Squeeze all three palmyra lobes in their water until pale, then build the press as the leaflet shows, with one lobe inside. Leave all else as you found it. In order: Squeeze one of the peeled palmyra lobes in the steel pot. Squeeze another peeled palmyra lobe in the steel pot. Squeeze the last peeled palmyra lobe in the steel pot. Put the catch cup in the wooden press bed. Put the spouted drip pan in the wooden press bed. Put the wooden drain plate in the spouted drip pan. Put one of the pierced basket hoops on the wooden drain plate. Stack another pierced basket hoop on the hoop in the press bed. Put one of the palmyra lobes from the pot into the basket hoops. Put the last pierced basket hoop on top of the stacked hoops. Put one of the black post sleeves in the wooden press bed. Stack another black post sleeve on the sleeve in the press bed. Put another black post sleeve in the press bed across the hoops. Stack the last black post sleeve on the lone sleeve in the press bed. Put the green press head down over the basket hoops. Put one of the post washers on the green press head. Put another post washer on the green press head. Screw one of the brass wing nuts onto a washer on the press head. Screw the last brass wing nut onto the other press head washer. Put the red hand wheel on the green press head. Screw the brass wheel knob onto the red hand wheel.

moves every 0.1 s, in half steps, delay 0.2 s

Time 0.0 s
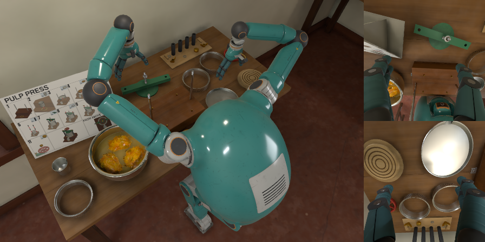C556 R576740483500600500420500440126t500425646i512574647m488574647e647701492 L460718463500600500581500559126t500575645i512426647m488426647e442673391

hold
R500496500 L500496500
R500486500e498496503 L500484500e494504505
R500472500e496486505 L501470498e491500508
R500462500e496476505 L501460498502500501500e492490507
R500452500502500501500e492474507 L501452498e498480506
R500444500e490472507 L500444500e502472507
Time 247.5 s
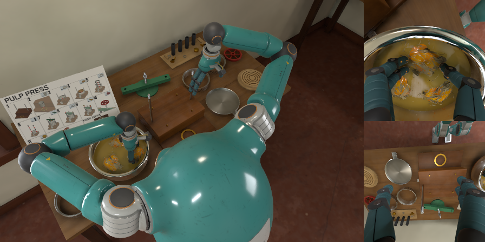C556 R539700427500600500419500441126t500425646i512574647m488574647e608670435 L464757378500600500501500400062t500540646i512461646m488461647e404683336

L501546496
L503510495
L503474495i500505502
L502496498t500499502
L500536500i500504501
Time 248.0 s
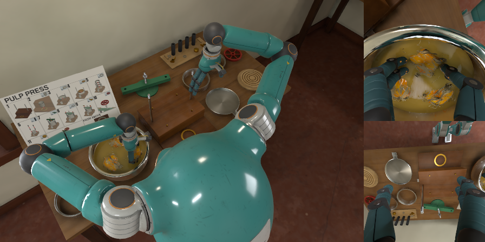C556 R539701427500600499419500441126t500425646i512574647m488574647e608670435 L464756378500600499501499400063t500540645i512460646m488461647e404683336

L500550498t500499500i500501500
L501546496
L501510496i500504501
L503474495
L501496496i500506501e500492502
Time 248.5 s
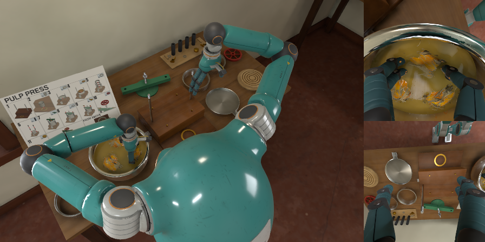C556 R539700426500600500419500441126t500425646i512574647m488574647e608670435 L464758378500600500501500400064t500541644i512458646m488460647e404684336

L500534498t500499501e504514501
L500550498t500500501i500502500e506526501
L501546496
L501510496
L503474495t500498502i500505501
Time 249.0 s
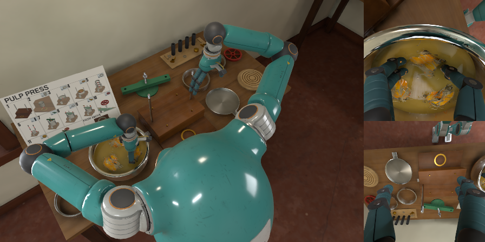C556 R539700426500600500419500441126t500425646i512574647m488574647e608669434 L464759378500600501501501400065t500541645i512458646m488461647e404684336

L502496498
L500536500i500504500
L500550498i500501500
L501546496t500499500
L501512496
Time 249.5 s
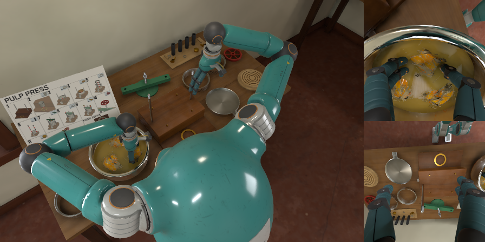C556 R539700426500600500419500441126t500425646i512574647m488574647e608669435 L464759378500600501501501400063t500540646i512459646m488461647e404684336

L503474493
L502496498i500505501
L500536500
L500550498i500501500
L501546496t500500501
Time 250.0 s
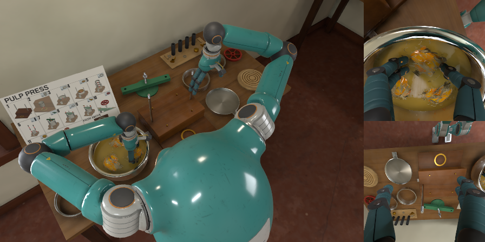C556 R539700426500600500419500441126t500425646i512574647m488574647e608669435 L464758378500600500501500400062t500540645i512460646m488461647e404684336

L501510496t500500501i500504501
L503474495
L502496498i500505502
L500536500t500500501i500504501
L500550498i500502500
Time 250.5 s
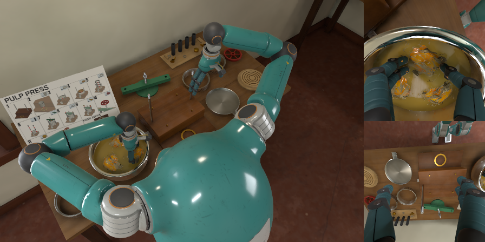C556 R539700427500600500419500441126t500425646i512574647m488574647e608670435 L465757378500600500501500400062t500540645i512461647m488461647e404683336

L501546496
L501510494
L503474493i500505501
L502498498
L500534500i500505501
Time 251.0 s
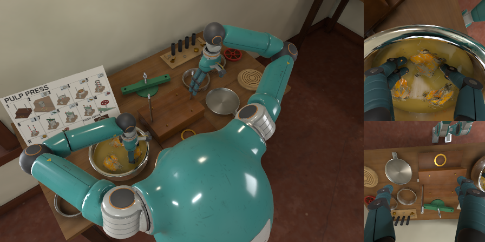C556 R539701427500600499419500441126t500425646i512574647m488574647e608670435 L465756378500600499501499400063t500540645i512460646m488461647e404683336

L500550498i500502500
L501546496e504520501
L501510496t500498501
L501470496
L501454496t500498501i500505501
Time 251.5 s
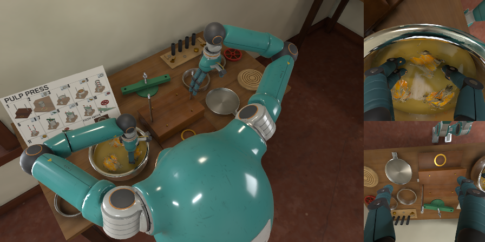C556 R539700426500600500419500441126t500425646i512574647m488574647e608669435 L464758378500600500501500400064t500541645i512459646m488461647e404683336

L502452500t500499501i500503501
L502470500i500499500
L500490500t500501500
hold
Lt500501499
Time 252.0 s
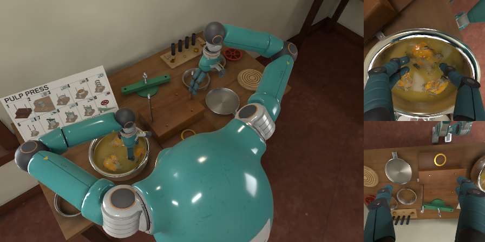C556 R539700426500600500419500441126t500425646i512574647m488574647e608669435 L465750378500600500501500400061t500539646i512462647m488461647e404679336

L500502500
L502518500
L502538500
L502546500
L502546500
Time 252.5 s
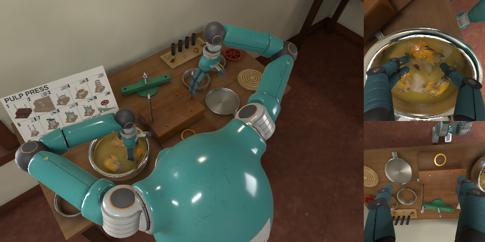C556 R539700426500600500419500441126t500425646i512574647m488574647e608669435 L465753378500600500501500400062t500540645i512461647m488461647e404681336

L500542498
L501542496
L501540496t500499501
L501536496i500503501
Lt500498502i500504502
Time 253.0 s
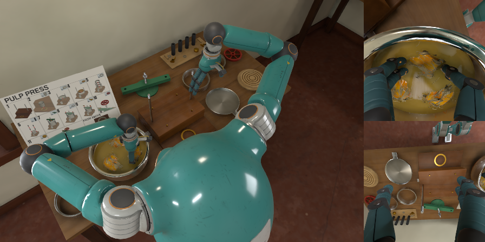C556 R539700426500600500419500441126t500425646i512574647m488574647e608669434 L465759378500600501501501400065t500542644i512458645m488461646e404684336

Lt500497502i500505502
hold
L501536494t500496503i500506502
hold
L503504493i500507502
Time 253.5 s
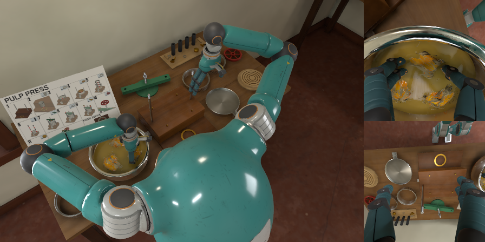C556 R539700426500600500419500441126t500425646i512574647m488574647e608670435 L465759378500600500501500400066t500542645i512458646m488460646e404685336

L503474495t500495502
L502498498i500508501
L500538500
L500552498t500499500i500501500
L499548494t500499500i500501500
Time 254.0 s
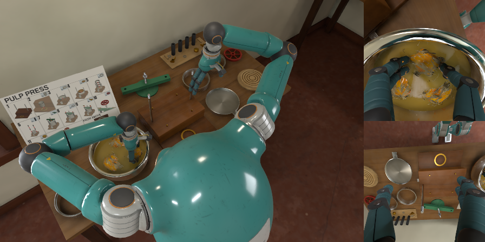C556 R539700426500600500419500441126t500425646i512574647m488574647e608669435 L465758378500600500501500400061t500539647i512462647m488461647e404684336

L501514494t500499500i500502500
L501478494
L502498498i500504500
L500536500i500503500
L500550498t500501500i500501500e505522503
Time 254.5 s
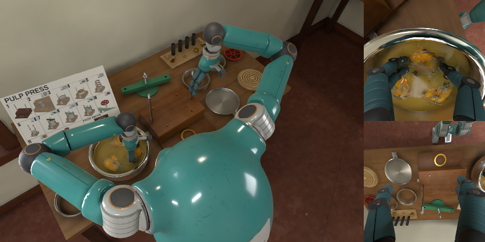C556 R539700427500600500419500441126t500425646i512574647m488574647e608670435 L465756378500600500501500400060t500539646i512462647m488461647e404684336

L501548496e504520501
L501512496
L501474494
L501498496i500503502
L500536500
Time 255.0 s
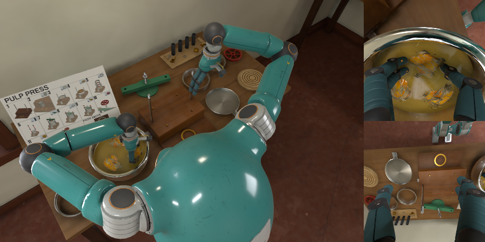C556 R539701427501600499419500441126t500425646i512574647m488574647e608670435 L465756378500600499501499400062t500540645i512460646m488461647e404682336

L500550498i500501500
L501546496
L501512494
L501474494
L502496498i500504501
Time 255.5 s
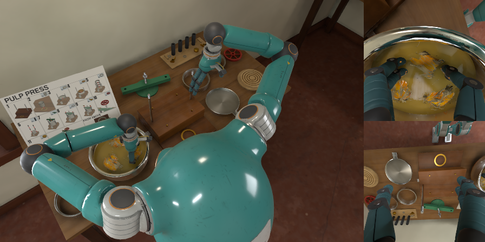C556 R539700426500600500419500441126t500425646i512574647m488574647e608669434 L465758378500600500501500400064t500540645i512459646m488461647e404684336

L500536500i500503501
L500552498i500501500
L501546496i500502501
L503510493
L503474493
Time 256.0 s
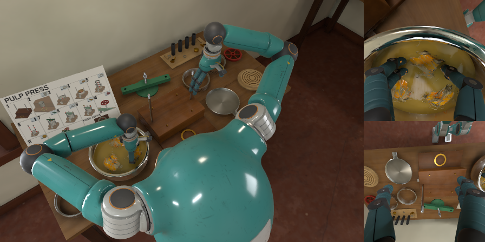C556 R539700426500600500419500441126t500425646i512574647m488574647e608669434 L465759378500600501501501400065t500541645i512458646m488460646e405684336

L502498498i500505501
L500536500
L500550498i500502500
L501546496
L501510494
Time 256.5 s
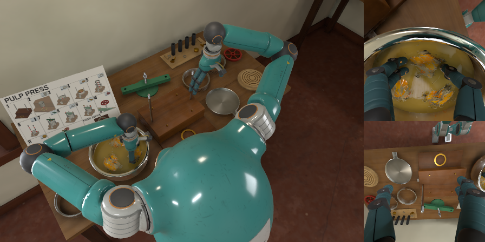C556 R539700426500600500419500441126t500425646i512574647m488574647e608669434 L465759378500600501501501400064t500541645i512459646m488461647e404684336

L501474494i500505501
L502496498t500498501i500506501
L500536500
L500550498i500501500
L501546494
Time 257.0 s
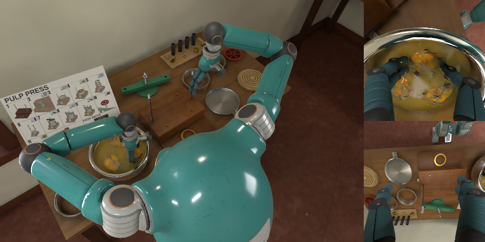C556 R539700426500600500419500441126t500425646i512574647m488574647e608669435 L465758378500600500501500400063t500541645i512460647m488461647e404684336

L501510494i500504501e501500504
L503474495e496476503
L502496498t500499502i500506501
L500534500
L500552498i500501500
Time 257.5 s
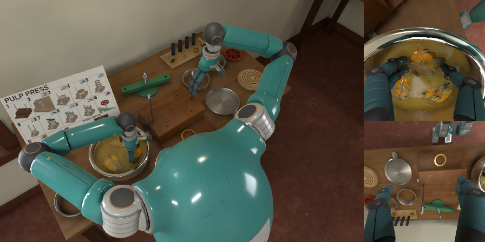C556 R539700427500600500419500441126t500425646i512574647m488574647e608669435 L465756378500600500501500400061t500540646i512461647m488461647e404682336

L501546496
L501510494t500500501
L503474493i500505501
L502498498
L500536500i500505501
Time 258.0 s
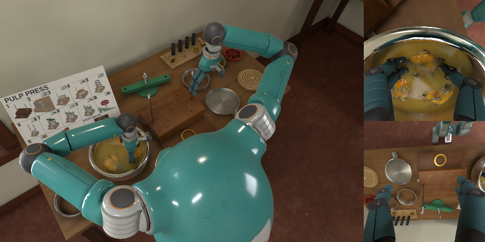C556 R539701427500600499419500441126t500425646i512574647m488574647e608670435 L465756378500600499501499400063t500540646i512459646m488461647e404683336

L500550498i500501500
L501546496
L501510494
L501474494i500505501
L502496498
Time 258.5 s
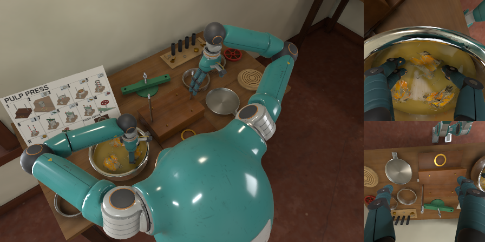C556 R539700426500600500419500441126t500425646i512574647m488574647e608670435 L465758378500600500501500400064t500541645i512458646m488460647e404684336

L500534500t500499501i500505501
L500550498t500499500i500501500
L501546496
L501510496
L503474493i500505501
